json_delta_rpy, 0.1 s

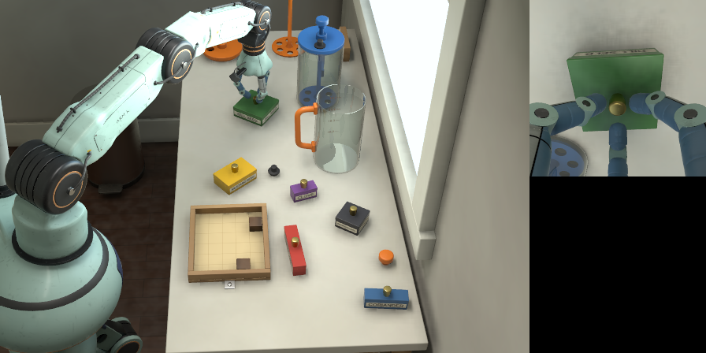R 626 305 66, 3 1 -100, 8 100 1, 26, tips 0 -21 146, 18 11 147, -18 11 147. Base. Camera -194 -1159 1350, 36 63 -69, 86 -50 0

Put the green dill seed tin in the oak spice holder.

{"arm": {"position": {"x": -0.1, "y": -0.1, "z": -3.7}, "grip": 0.12, "thumb": {"thumb_x": 0.0, "thumb_y": 1.5, "thumb_z": 0.0}, "index": {"index_x": -1.3, "index_y": -0.7, "index_z": 0.0}, "middle": {"middle_x": 1.3, "middle_y": -0.7, "middle_z": 0.0}}}
